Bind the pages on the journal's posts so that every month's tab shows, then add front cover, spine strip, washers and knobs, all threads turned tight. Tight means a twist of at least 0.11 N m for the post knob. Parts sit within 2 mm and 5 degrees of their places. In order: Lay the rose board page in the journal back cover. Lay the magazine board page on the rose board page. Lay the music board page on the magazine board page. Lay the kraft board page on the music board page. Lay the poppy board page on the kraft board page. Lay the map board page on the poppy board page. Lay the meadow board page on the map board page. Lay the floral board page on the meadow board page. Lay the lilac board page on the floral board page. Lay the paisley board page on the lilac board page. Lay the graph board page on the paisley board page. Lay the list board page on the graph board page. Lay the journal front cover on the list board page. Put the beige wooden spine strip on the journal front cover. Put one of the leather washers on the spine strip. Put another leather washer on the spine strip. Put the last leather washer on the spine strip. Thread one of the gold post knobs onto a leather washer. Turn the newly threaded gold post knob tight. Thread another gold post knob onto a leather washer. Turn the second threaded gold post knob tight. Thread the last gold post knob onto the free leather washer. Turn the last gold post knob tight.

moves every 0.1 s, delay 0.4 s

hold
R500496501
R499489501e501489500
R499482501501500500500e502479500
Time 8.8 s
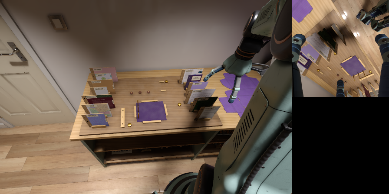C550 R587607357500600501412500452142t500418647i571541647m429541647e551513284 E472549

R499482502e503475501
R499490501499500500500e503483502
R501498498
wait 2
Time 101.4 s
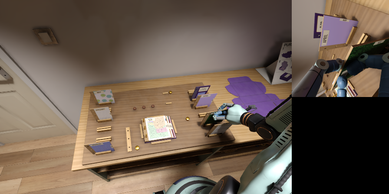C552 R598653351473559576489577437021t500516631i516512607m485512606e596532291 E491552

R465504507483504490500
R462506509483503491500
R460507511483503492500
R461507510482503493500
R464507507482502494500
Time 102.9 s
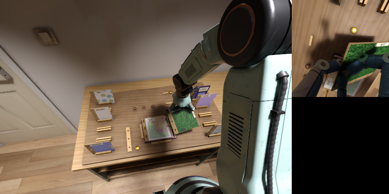C552 R546661356514599510496510401021t500517630i516512607m485512607e545527301 E491552

R468513496482504507500
R472516497483504507500
R477519499484504507500
R487521500488503505500
R496520500494501503500
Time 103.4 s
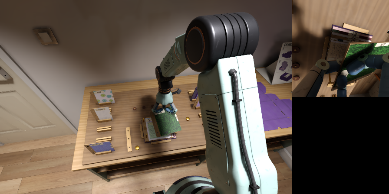C552 R525667352505597476491476403021t500517630i516512607m485512607e536540313 E491552

R500512499
R500504500
R500500500500501500500
hold
hold
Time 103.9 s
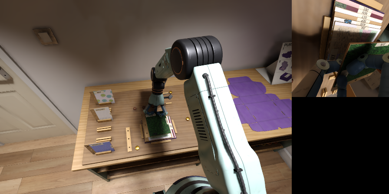C552 R514676351494588453490452413021t500517630i516512607m485512607e533557324 E491552

R500502500500502500500
R500504501500503499500
R501506501
R501505500
R501504500
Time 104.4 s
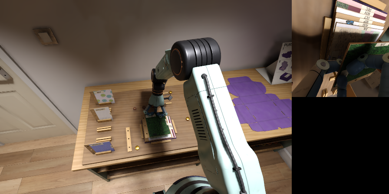C552 R514678351494588453489452413021t500517630i516512607m485512607e533558325 E491552

R500504500
hold
R499501501
R499501500
hold
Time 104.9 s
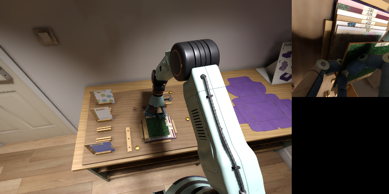C552 R514680351493588453487452413021t500517630i516512607m485512607e533559326 E491552

R500501499
hold
R501501500
R501501501
hold
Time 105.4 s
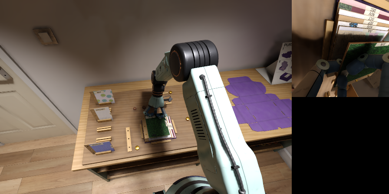C552 R514681351493588453487452413021t500517630i516512607m485512607e533560326 E491552

R499501501
R499502500
R500504500
R500505500
R500505500
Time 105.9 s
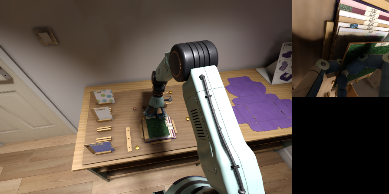C552 R514681351493588453487452413021t500517630i516512607m485512607e533560326 E491552

R500504500
R500504500
R500503500
hold
hold
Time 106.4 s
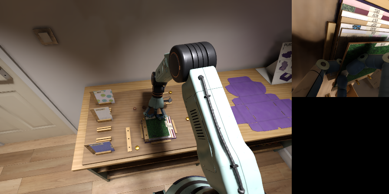C552 R514683351493588453487452413021t500517630i516512607m485512607e533562327 E491552

R498495512t500503500m499498502
R496489523t500481518
R494482531502500500500t500479518m499497501
R492479530504500500500t500483512
R482479524510499500500t500495503
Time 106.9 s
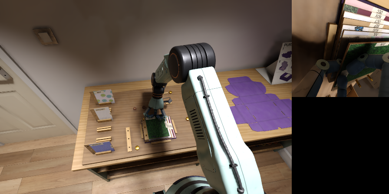C552 R514685351493588453487452413021t500517630i516512607m485512607e533563327 E491552

R471479517515499500500t500501499
R461478514518499500500t500503499
R456479513518498501500t500502499m500501500
R454480511518498502500
R453480510518498502500
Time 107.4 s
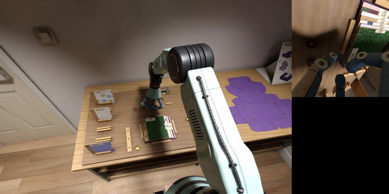C552 R509676364494591460487459410011t500497648i517509608m484509609e531562326 E491552

R452480510518498502500
R452481509518498502500
R452480509518498503500
R453480509518498503500
R453481509519497504500
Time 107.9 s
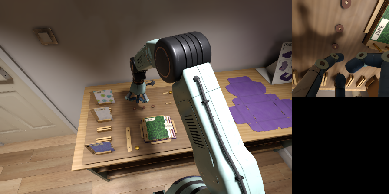C552 R485664372493599491491491401010t500500647i517509608m484510609e521550316 E491552

R455482509518497505500
R455482510518496505500
R458485511517496506500
R461490512517495507500
R467496512515494507500
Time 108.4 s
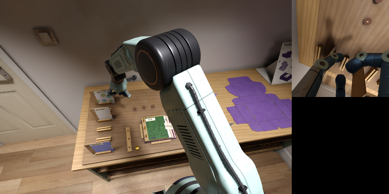C552 R460654378488596524494523403010t500500647i517509608m484510609e511544306 E491552

R479507509510495506500
R492515504505497504500
R498512502
R500504501
hold
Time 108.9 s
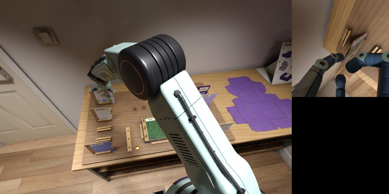C552 R438647384474583550498551414010t500500647i517509608m484510609e504546302 E491552

hold
Rt500502498
Rt500489502
Rt500485503
Rt500486503
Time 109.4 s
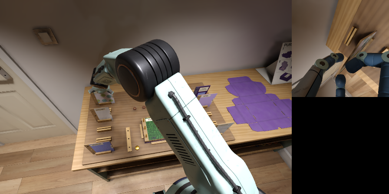C552 R435651386470579553498555417010t500500647i517509608m484510609e502549303 E491552

Rt500485502
Rt500485501
Rt500488500
Rt500495499
Rt500500498
Rt500503498
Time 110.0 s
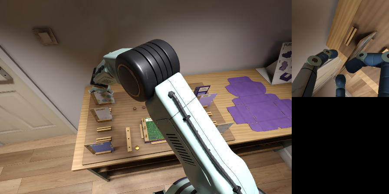C552 R435651386470579553498555417021t500483650i517509608m484510609e502549303 E491552

Rt500504498
Rt500504497
R500502500t500504497
R500514500t500504497
R499525500t500504497
R499525503t500504497
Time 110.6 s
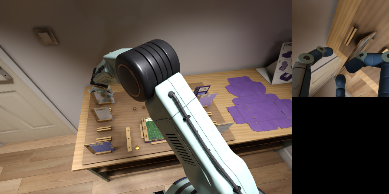C552 R435651386470579553498555417026t500475648i517509608m484510609e502549303 E491552

R499518505t500504497
R500509504
R500503501
hold
Rt500499500
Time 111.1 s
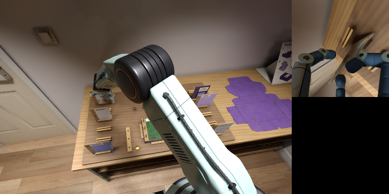C552 R435659386470579553498555417022t500482643i517509608m484510609e500553305 E491552

Rt500510500
Rt500520493
Rt500524486
Rt500523483
Rt500518485
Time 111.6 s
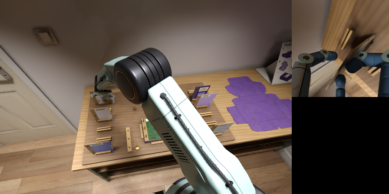C552 R435661387470579553498555417020t500484641i517509608m484510609e500555306 E491552

R500500500t500520480m500499500
R500500499500500500500t500520480
Rt500520480
hold
Rt500520479
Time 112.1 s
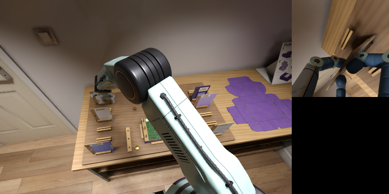C552 R435661387470579553498555417015t500507632i517511608m484511608e500555306 E491552

Rm500496500
hold
hold
R501501497502501500500
R501498498505501500500
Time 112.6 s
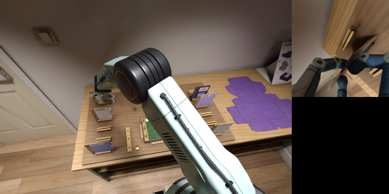C552 R435661388470579554498556417020t500511632i517513608m484514608e500555306 E491552

R501496498507501501500
R501494498508502501500
R501489498511503502500
R501485500514504502500
R500482500515504502500
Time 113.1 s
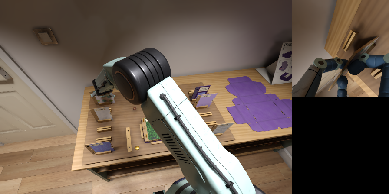C552 R435660388471575559496561421020t500513632i516513607m484513607e499555306 E491552

R502482500513505501500
R511485500502505498500
R520490499491506494500
R530494499485506493500
R537499497484505493500
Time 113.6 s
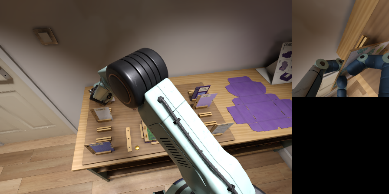C552 R435652389473558577489578438021t500516630i516512606m485512606e497553302 E491552

R544501496483505493500
R546502494483505493500
R546503490483505494500
R545505486482504494500
R542505482482503495500
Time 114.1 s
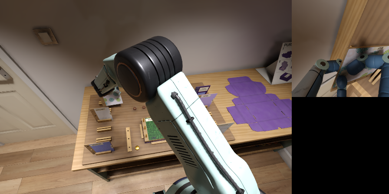C552 R450649388487573567490566426021t500517630i516512607m485512606e503546301 E491552

R538506479481503496500
R536507478481502497500
R533508478481501497500
R533510477480501498500
R532512477480501499500
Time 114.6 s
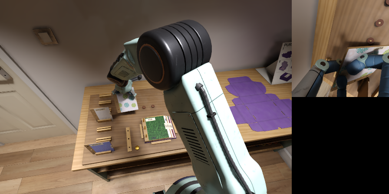C552 R474652380499591541490541409021t500517630i516512607m485512606e514539302 E491552

R531514478481501500500
R530515479481500501500
R530515479481500502500
R530516480481500502500
R528518481481500502500
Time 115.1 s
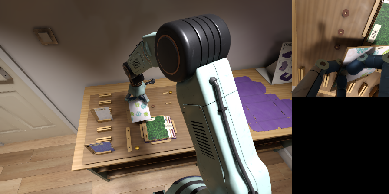C552 R492657368502600508489508401021t500517630i516512607m485512606e521538305 E491552

R527520482481500502500
R523522484481500503500
R519522487483500503500
R512522492488500502500
R504519497494500501500
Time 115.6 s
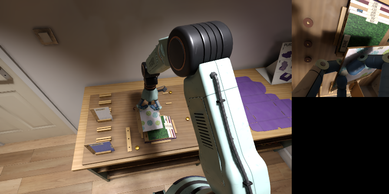C552 R507666356499596473489473404021t500517630i516512607m485512606e529543314 E491552

R501512499
hold
R500500500500500500500
hold
R500501500
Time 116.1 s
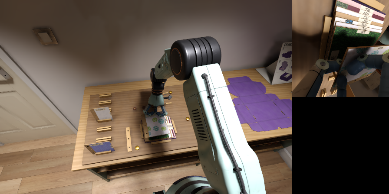C552 R514677350495588453491452413021t500517630i516512607m485512606e533557324 E491552

R501502500500501500500
R501504500500503500500
R500505500
R500505500
R500504500
R501503500
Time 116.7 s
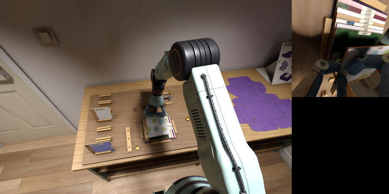C552 R514678351495588453490452413021t500517630i516512607m485512606e533558325 E491552

R500502501
R499502501
R499501500
R499501499
hold
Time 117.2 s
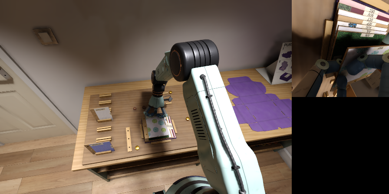C552 R514680351494588453489452413021t500517630i515512607m485512606e533559326 E491552

R501501499
hold
R501501500
R500501501
hold
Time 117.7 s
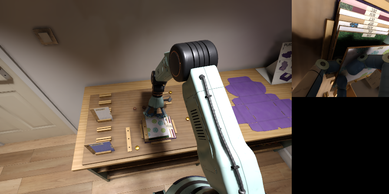C552 R514681351494588453489452413021t500517630i516512607m485512606e533560326 E491552

R499502500
R500504500
R500505500
R500505500
hold
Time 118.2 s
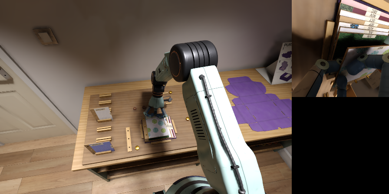C552 R514682351494588453489452413021t500517630i516512607m485512606e533560326 E491552

hold
R500500500
hold
R500500502t500504499
R498495511t500478520
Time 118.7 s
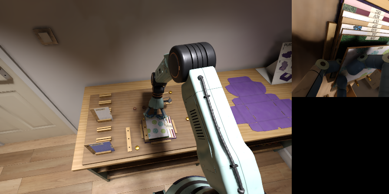C552 R514684351494588453489452413021t500517630i516512607m485512606e532562327 E491552

R497490522t500476520m499497502
R497485527502500499500t500479515
R498485526504500498500
R502486517509499496500t500495502
R509489508514498494500t500505497m500501500
R515489503517497493500t500506496
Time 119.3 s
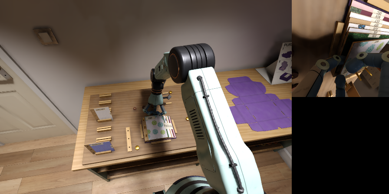C552 R513680357494588453489453413012t500504645i517509608m483509608e532563328 E491552

R519489502517497492500t500505497
R522489503517498493500
R524488503517498493500
R527487503517497493500
R529486503517497494500
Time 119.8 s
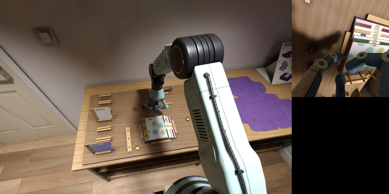C552 R518674364504596474488474404011t500498647i517509608m484510609e532554323 E491552

R531485503517497495500
R534483504518496496500
R537481505517495498500
R541479506517495501500
R541478507516495505500
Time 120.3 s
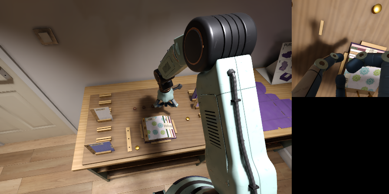C552 R533667367516599506491507401010t500500646i517509608m484510609e536539312 E491552

R541478507515496509500
R538481505513497511500
R537483506514497511500
R540483508514497510500
R545484509513497510500
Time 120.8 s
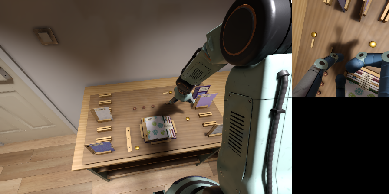C552 R553656371511592537498537407010t500500646i517509608m483510609e548527301 E491552

R549489509510495509500
R550494510505493508500
R548499510500491509500
R543503509497490509500
R526511504496493506500
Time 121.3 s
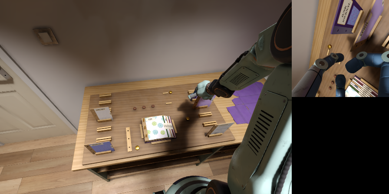C552 R575647375490581558494558419010t500500646i517509608m483510609e564523295 E491552

R511516501497496503500
R502511501499498501500
R500504501
hold
hold
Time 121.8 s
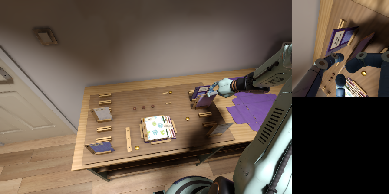C552 R595649379471579554497556417010t500500646i517509608m484510609e582531299 E491552

Rt500502498
Rt500489502
Rt500486503
Rt500486503
Rt500486502
Rt500486501
Rt500488500
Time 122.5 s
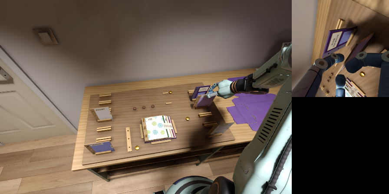C552 R595651379470579553498555417011t500498646i517509608m484510609e584534301 E491552

Rt500495499
Rt500500498
Rt500503498
Rt500504497
Rt500504497
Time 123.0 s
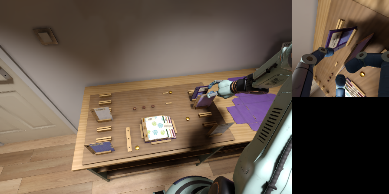C552 R595651379470579553498555417026t500475650i517509608m483510609e584534301 E491552

R500502500t500504497
R499513501t500504497
R498524502t500504497
R498525504t500504496
R498517505
R499509503
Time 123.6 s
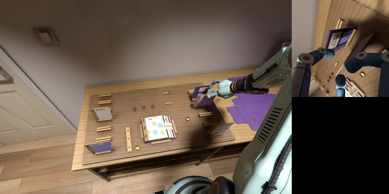C552 R595651379470579553498555417024t500479645i517509608m483510609e584534301 E491552

hold
Rt500500501
hold
R500500500t500510501
Rt500520494
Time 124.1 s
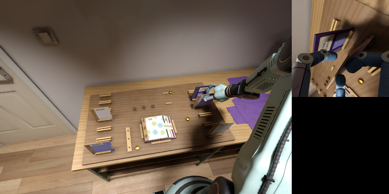C552 R594661381470579553498555417020t500484640i517509608m483510609e586540307 E491552

Rt500524486
Rt500524483
Rt500518484
Rt500520480m500499500
Rt500520480
Rt500520480
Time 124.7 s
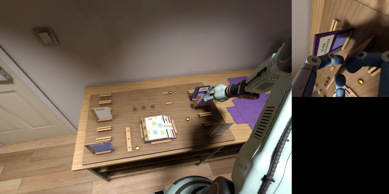C552 R595661381470579553498555417012t500503635i517509608m483510609e586540307 E491552

Rt500520479
hold
Rt500520479m500496500
hold
hold
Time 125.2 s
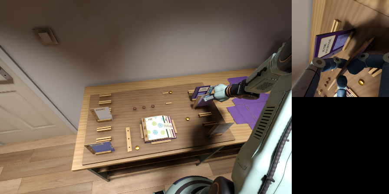C552 R595661381470579554498556417019t500510633i517513608m483513608e586540307 E491552

R499496499506501501500
R499490500513503502500
R500485501517505503500
R501482501517505503500
R500482500514505501500
R497484500510506499500
R487489498501508495500
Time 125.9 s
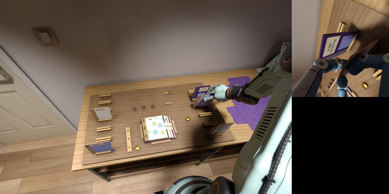C552 R594658382471570565494567426021t500514632i516513607m484513607e587539305 E491552

R477493496492509491500
R467497494487508490500
R462501492485507491500
R460504490483507492500
R460505489482505494500
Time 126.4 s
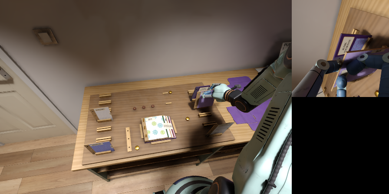C552 R591650382482560578488578438021t500517630i516512607m484512606e584535303 E491552

R461505489482503495500
R463505489482502495500
R464506488481502494500
R464507487481501494500
R462509485482501495500
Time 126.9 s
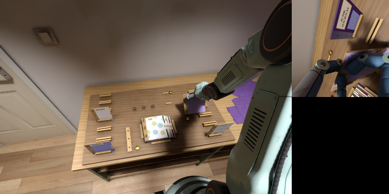C552 R572651377500581559490558419021t500517630i516512607m484512606e563526299 E491552

R460511484482502497500
R459512484481503499500
R461513484481502501500
R464514485481502503500
R466513486481502505500
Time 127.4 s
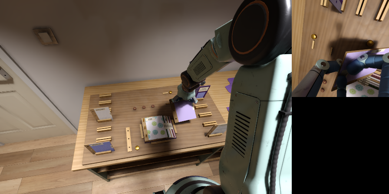C552 R552655369510595529491529405021t500517630i516512607m484512606e550525299 E491552

R466513486481501506500
R468513487481501506500
R471515488482501506500
R473516489482502506500
R477519490482502506500
